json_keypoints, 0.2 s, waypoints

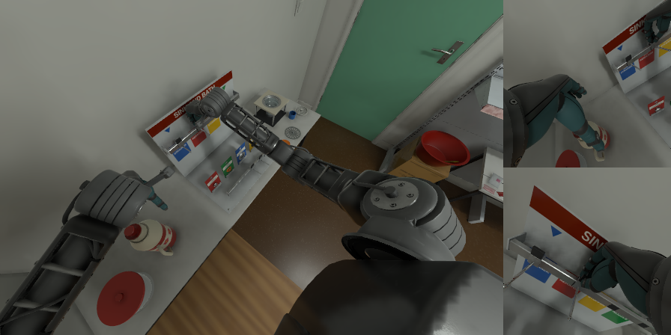R 703 -315 322, 19 0 -98, 98 0 19, 1, tips 15 41 124, 24 57 126, 7 57 125, -10 42 56. L 522 -1 422, 0 0 -100, -100 0 0, 96, tips 15 12 123, 21 -106 124, 4 -106 125, -13 -107 122. Camera 200 -51 872, 29 -37 -88, -79 -61 0
{"right": {"points": [680.1, -314.3, 440.0, 692.1, -314.7, 320.2, 712.9, -314.7, 324.2], "thumb": [14.8, 40.7, 124.2], "index": [24.1, 56.7, 125.7], "middle": [6.7, 57.0, 124.9], "ring": [-10.2, 42.2, 55.7]}, "left": {"points": [522.1, -1.2, 541.7, 464.1, -1.3, 421.7, 580.1, -1.2, 421.7], "thumb": [15.1, 12.0, 123.1], "index": [21.1, -105.7, 124.2], "middle": [4.0, -106.2, 125.3], "ring": [-12.5, -106.9, 121.6]}}

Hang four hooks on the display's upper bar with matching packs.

{"right": {"points": [679.3, -313.8, 433.0, 691.7, -314.3, 313.3, 711.4, -314.2, 317.0], "thumb": [16.0, 53.7, 118.9], "index": [22.7, 50.5, 122.9], "middle": [6.1, 50.7, 122.1], "ring": [-10.2, 41.8, 56.4]}, "left": {"points": [521.8, -1.2, 541.5, 463.8, -1.2, 421.6, 579.8, -1.2, 421.5]}}
